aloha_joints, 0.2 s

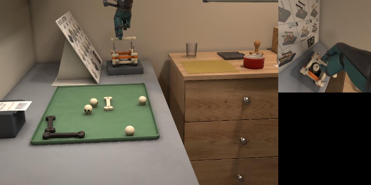R joints 13 89 249 -23 -64 47, 831 -227 163, -3 7 -100, 58 -81 -8, 9, tips 15 34 122, 23 59 122, 6 58 123, -8 29 64, -17 31 56. Torso joints 709. Base. Camera 110 1231 431, 38 -87 -31, -92 -39 -2
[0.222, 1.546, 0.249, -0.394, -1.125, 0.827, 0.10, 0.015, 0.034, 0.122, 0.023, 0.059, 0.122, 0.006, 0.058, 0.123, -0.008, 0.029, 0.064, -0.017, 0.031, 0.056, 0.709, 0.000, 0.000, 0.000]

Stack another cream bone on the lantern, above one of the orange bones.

[0.254, 1.540, 0.281, -0.415, -1.126, 0.862, 0.00, 0.016, 0.045, 0.119, 0.022, 0.054, 0.120, 0.006, 0.053, 0.121, -0.008, 0.029, 0.063, -0.017, 0.031, 0.058, 0.709, 0.000, 0.000, 0.000]
